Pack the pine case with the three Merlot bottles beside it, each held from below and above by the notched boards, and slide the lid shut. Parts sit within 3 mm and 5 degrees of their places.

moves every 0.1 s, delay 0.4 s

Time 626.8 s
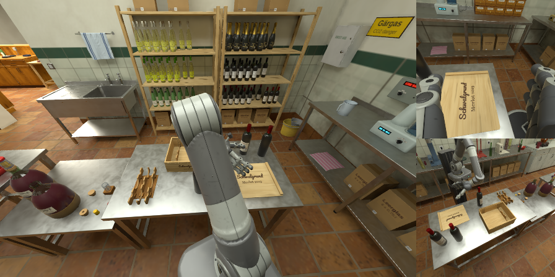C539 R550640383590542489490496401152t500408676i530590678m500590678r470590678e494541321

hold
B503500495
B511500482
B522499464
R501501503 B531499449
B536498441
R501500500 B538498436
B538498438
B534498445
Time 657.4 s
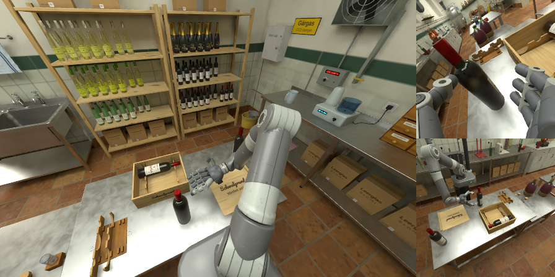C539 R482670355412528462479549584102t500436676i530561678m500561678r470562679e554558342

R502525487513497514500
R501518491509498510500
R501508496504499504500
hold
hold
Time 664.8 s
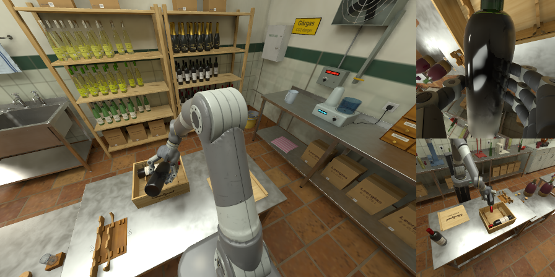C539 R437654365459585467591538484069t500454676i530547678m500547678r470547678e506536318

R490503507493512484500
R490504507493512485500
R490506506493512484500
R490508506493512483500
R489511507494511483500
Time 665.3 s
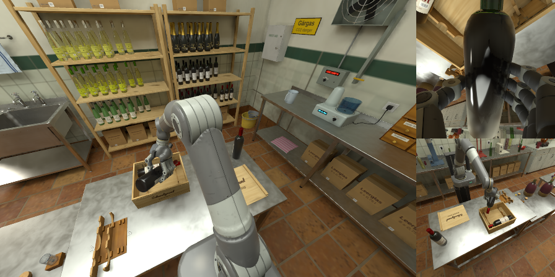C539 R432656369478590462591504458069t500454676i530546678m500546678r470546679e494542323

R488512507494511483500
R488513507494511483500
R489513507494511483500
R489513506494511483500
R489513506494511484500
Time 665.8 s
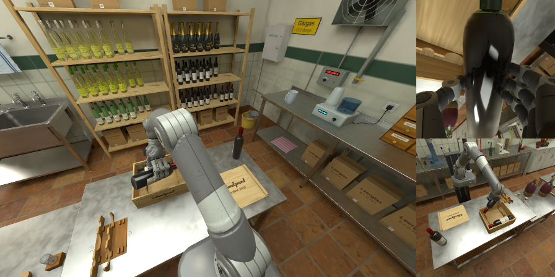C539 R426663372498588453574470440069t500453676i530545678m500545678r470545679e480556331

R489512506494510485500
R491511506495509486500
R492508505495508488500
R493505504496507490500
R496502502498504495500t500532493i500486497m500486497r500486497
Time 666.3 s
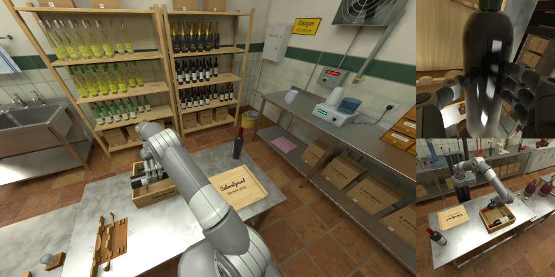C539 R420672375515580442545442432069t500451676i530544678m500544679r470544679e465580340

hold
hold
R503505497500501501500
R504516496
R504523495
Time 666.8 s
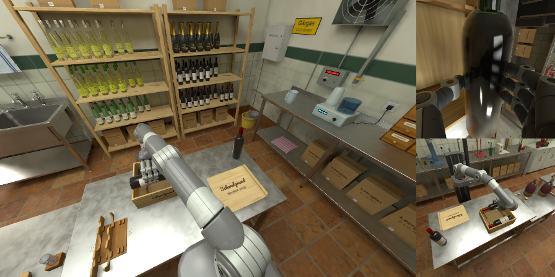C539 R417677377522572435526431432069t500451676i530543678m500543678r470543678e461605346

R503525496
R502526497
R501525498
R501522499
R501519499
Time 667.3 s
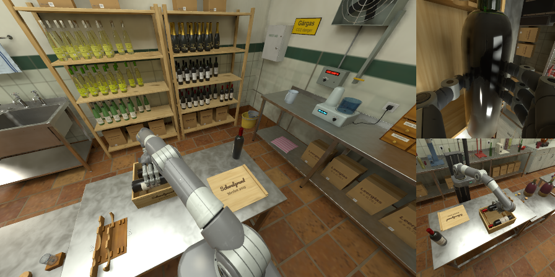C539 R418686376521572434526431432069t500451676i530543678m500543678r470543678e460604346

R501515499
R501512498
R501508498
R501505498
R500501499
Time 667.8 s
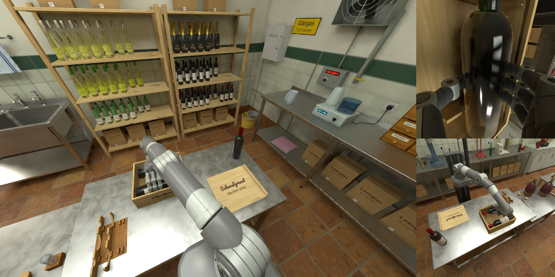C539 R418700374521572434526431432069t500450676i530543678m500543678r470543678e459613346

hold
hold
R501500500499500500500t500525495i500490498m500490498r500490498
Rt500508500i500497500m500497500r500497500
Rt500499500i500501500m500501500r500501500
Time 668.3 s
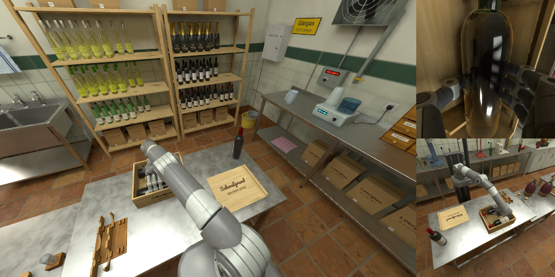C539 R419705373521573434526431432069t500450676i530543678m500543678r470543678e459615346

R501500499500500500500t500497500i500502500m500502500r500502500
Rt500496500i500503500m500503500r500503500
hold
Rt500496500
hold
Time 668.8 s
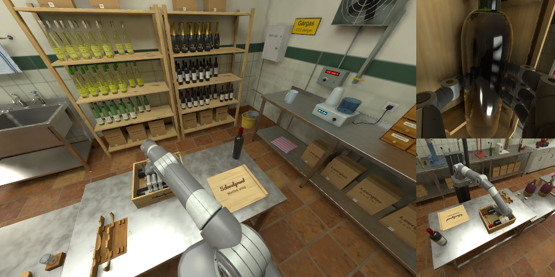C539 R418705374521572434526431432072t500450676i530545678m500545678r470545678e459616347

R500499500t500496500
R498491506
R496481513t500497501
R496473514t500500501i500502500m500502500r500502500
R497470512t500503500i500503500m500503500r500503500
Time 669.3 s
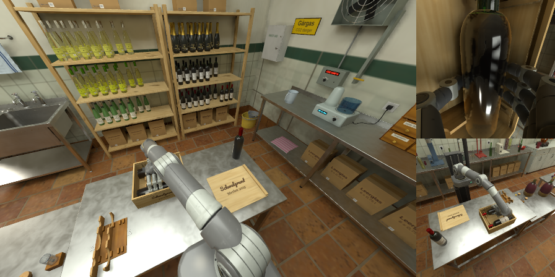C539 R418705374521573434526431432076t500448676i530546678m500547678r470547678e459616347

R499464511
R501459509501499501500
R505463507503498502500t500502500e502457500
R510471504504497502500e503447495
R511478503505498503500e500448490
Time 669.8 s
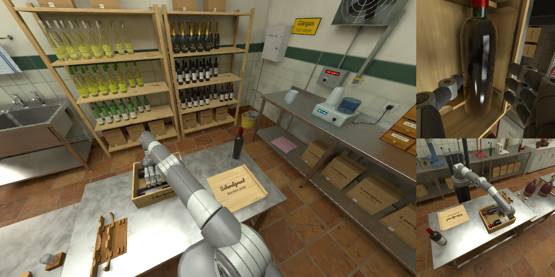C539 R416692380521573434526431432080t500446676i530549678m500549678r470549678e461621349

R512479504506498504500t500504500i500496500m500496500r500496500
R517480504508496505500t500512500i500488500m500488500r500488500
R522482504510495506500t500507500i500494500m500494500r500494500
R525484504511494506500t500508499i500496499m500496499r500496499e510445476
R529486504513493507500t500504500i500496500m500496500r500496500e509446469
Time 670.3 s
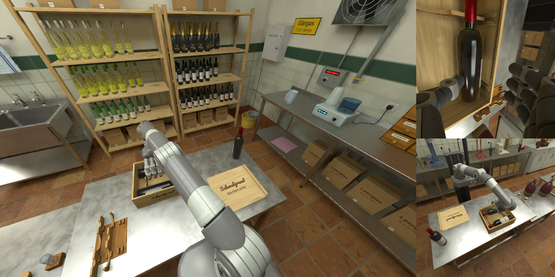C539 R420675384519578440531438428078t500448676i530549678m500549678r470549678e463601347

R533488504515493509500t500508498i500495499m500495499r500495499e514445466
R537488505516492510500t500503500i500496500m500496500r500496500e517448463
R541487506517491510500t500509498i500496499m500496499r500495499e517452458
R543487506519491511500t500499501i500500501m500500501r500500501e519455455
R546486505520490511500e528457457
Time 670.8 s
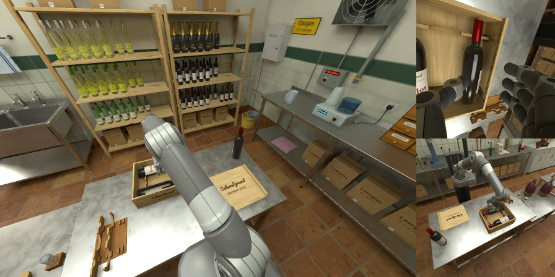C539 R436666387511592463548462421057t500459676i530539678m500539678r470539678e470564331

R550485506521490512500r500501500e543458463
R550486507521490512500
R549487507521491512500
R545489507520492511500
R541490508518494509500
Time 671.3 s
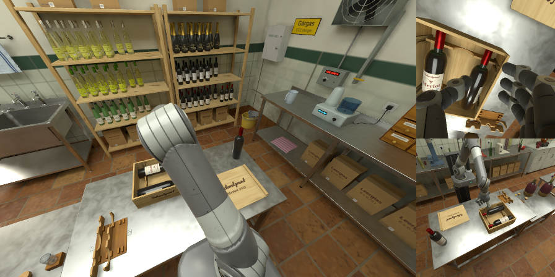C539 R457659391495600495565500424053t500461676i530538678m500538678r470538679e480544313

R536491509516496508500
R531492508514497506500
R527492507512498505500
R525493507512499506500
R526494508512499506500
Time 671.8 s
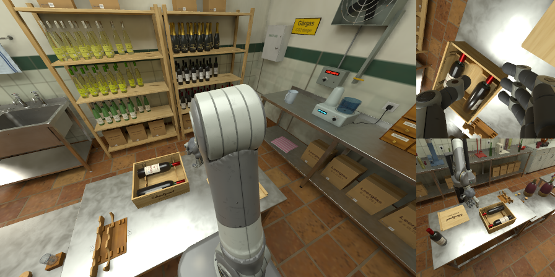C539 R481653396472591529571540442054t500460676i530538678m500538679r470537678e508528299

R527493509513500505500
R527493509513500505500e512500501
R527493509513500505500
R532492512515501506500
R534491513516501507500
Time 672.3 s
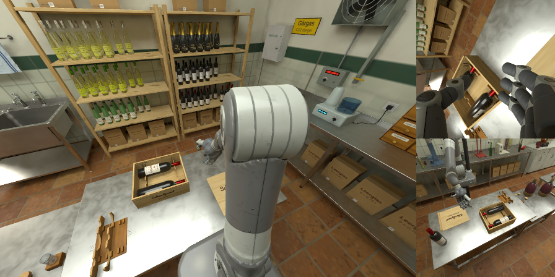C539 R496648400461578549566560456054t500460676i530538678m500538679r470537678e519526295

R537491514517500507500
R541491517520499507500
R544492519522499506500
R544494521522497502500
R542496521522495497500
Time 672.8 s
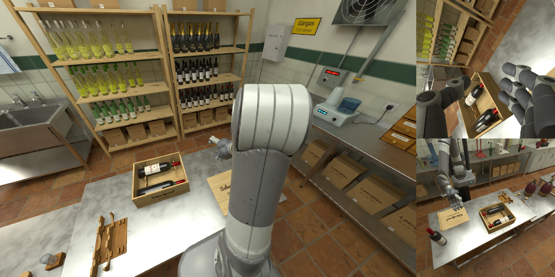C539 R513644407454557568558577474054t500460676i530538678m500538679r470537678e524527299

R539500522522493493500
R536502524521491489500
R535504525521490486500
R533505524521490484500
R533507524520491484500
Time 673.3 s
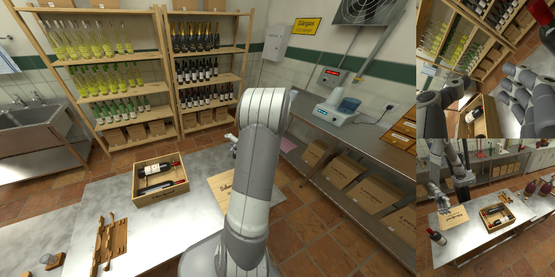C539 R539639419447523582558580515054t500460676i530538678m500538679r470537678e535540328

R532509525520491484500
R531514526520491484500
R530518526520492485500
R526520524518493486500
R522521522516493487500
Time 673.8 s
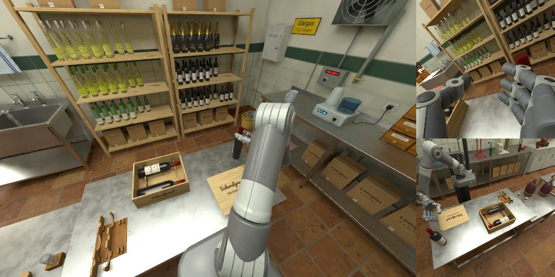C539 R556641432438509578570551550054t500460676i530538678m500538679r470537678e550554341

R518520520514494490500
R515518516511496492500
R508510509506498495500
hold
R498499499500501500500
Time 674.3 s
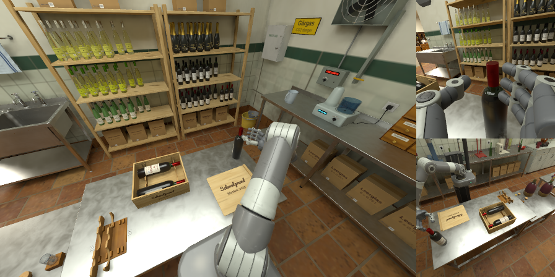C539 R572653446426501567567507574054t500460676i530538678m500538679r470537678e571583352

hold
R498500502t500505500i500494500m500494500r500496501
R491499506
R484499511500501500500t500505500i500494500m500494500r500495500
R481499515t500501500i500499500m500499500r500499500
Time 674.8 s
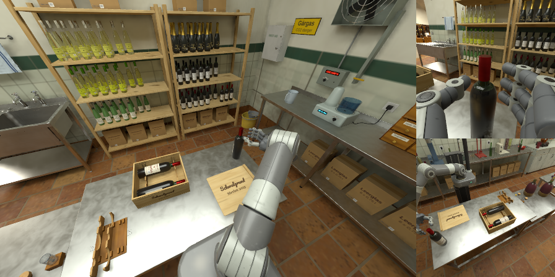C539 R574655448425500566566500575054t500460676i530538678m500538679r470537678e573588353

R481500515t500508498i500496499m500496499r500496499
R485500512t500501500i500499500m500499500r500499500
R490500509t500506499i500496499m500496499r500496499
R495499505t500499501i500501500m500501500r500499500
Ri500501500m500501500
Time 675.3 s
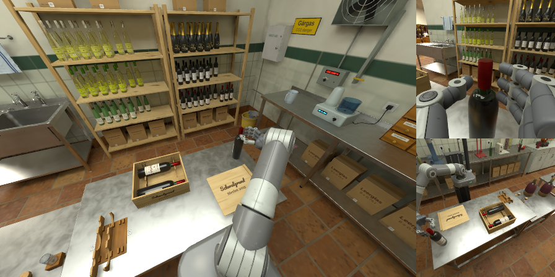C539 R567655454425500567567500575044t500465676i530532678m500532678r470533678e570587354

Ri500501500m500501500
R500500499t500505500i500496500m500495500r500496500
Rt500505500m500495500
Rt500505500i500496500r500495500
Rt500505500i500496500m500495500r500496500
Rt500505500i500496500r500496500
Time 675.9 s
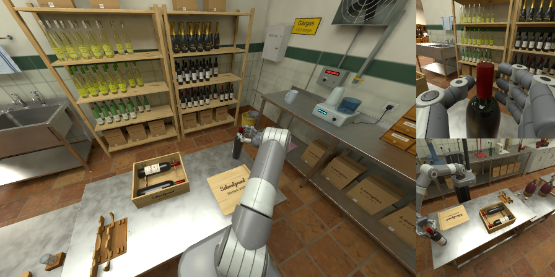C539 R563655457426500567567500574040t500468676i530531678m500531678r470530678e567588356

Rt500500499i500496500m500495500r500496500
Rt500499500i500496500m500500501r500496500
Rt500502500i500501500m500499500r500501500
Rt500513496i500496499m500495498r500496499
Rt500524491i500491497m500489496r500491497
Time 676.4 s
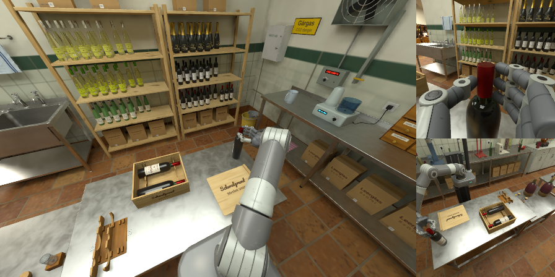C539 R563655457426500567567500574027t500473676i530525678m500524678r470524678e567587356

Rt500529488i500486495m500486495r500486495
Rt500527488m500486495
Ri500486495m500485495r500486495
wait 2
R499488499
R497476498500499500500
R490465496501497501500
R482462492501495500500
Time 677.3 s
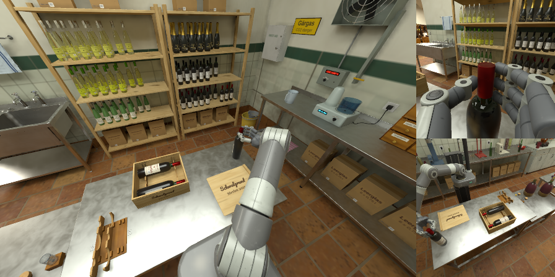C539 R563655457426500567567500574023t500476675i530522677m500522678r470523678e567587356

R474466489501493500500e487476494
R469470487501492501500e485478495
R463473484500490500500
R458474482500489500500
R456475481501488501500
